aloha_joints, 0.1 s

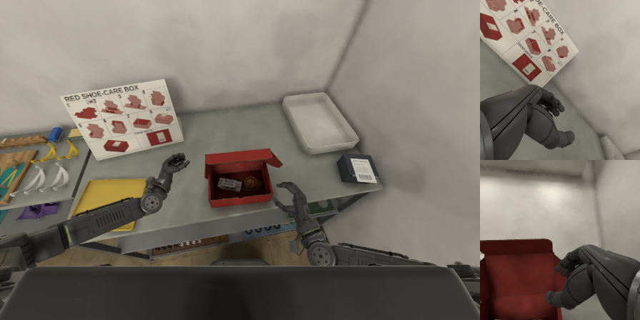R joints 3 59 -73 122 91 58 -18, 351 -124 180, 63 65 -43, 74 -32 60, 35, tips 13 16 104, 17 63 105, 3 63 105, -10 64 102, -23 66 92. L joints 18 57 -67 99 103 37 52, 502 215 154, 61 -79 -3, -77 -60 20, 35, tips 13 -16 104, 17 -63 105, 4 -64 105, -11 -64 102, -23 -66 92. Torso joints 854. Base. Head 0 56. Camera 123 0 712, 56 0 -83, 0 -100 0
[0.321, 0.998, -1.171, 1.725, 1.792, 0.650, 0.903, 0.43, 0.013, -0.016, 0.104, 0.017, -0.063, 0.105, 0.004, -0.064, 0.105, -0.011, -0.064, 0.102, -0.023, -0.066, 0.092, 0.047, 1.027, -1.272, 2.136, 1.595, 1.009, -0.316, 0.43, 0.013, 0.016, 0.104, 0.017, 0.063, 0.105, 0.003, 0.063, 0.105, -0.010, 0.064, 0.102, -0.023, 0.066, 0.092, 0.854, 0.000, 0.000, 0.000, -0.001, 0.977]

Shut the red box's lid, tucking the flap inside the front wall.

[0.228, 0.998, -1.159, 1.752, 1.724, 0.862, 0.886, 0.44, 0.013, -0.015, 0.104, 0.017, -0.063, 0.105, 0.004, -0.063, 0.105, -0.011, -0.064, 0.102, -0.023, -0.066, 0.092, 0.035, 1.026, -1.253, 2.071, 1.568, 1.060, -0.044, 0.45, 0.013, 0.016, 0.104, 0.018, 0.063, 0.105, 0.004, 0.063, 0.105, -0.010, 0.064, 0.102, -0.023, 0.066, 0.092, 0.854, 0.000, 0.000, 0.000, 0.002, 0.976]
